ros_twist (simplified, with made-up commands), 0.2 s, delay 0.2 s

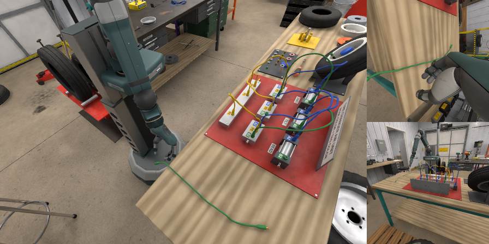R 435 -259 986, -13 -53 -84, 93 23 -29, 27, tips 16 26 124, 24 68 126, 6 67 125. Base. Camera 714 -446 1570, -39 49 -78, 84 53 -8

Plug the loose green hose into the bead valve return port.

twist: {linear: {x: -0.136, y: 0.030, z: -0.101}, angular: {x: -0.27, y: 0.54, z: 0.97}}
gripper: {position: 0.027}
thumb: {thumb_x: 0.000, thumb_y: 0.000, thumb_z: 0.000}
index: {index_x: 0.000, index_y: 0.000, index_z: 0.000}
middle: {middle_x: 0.000, middle_y: 0.000, middle_z: 0.000}
cmd_vel: {linear: {x: 0.000, y: 0.000}, angular: {z: 0.00}}
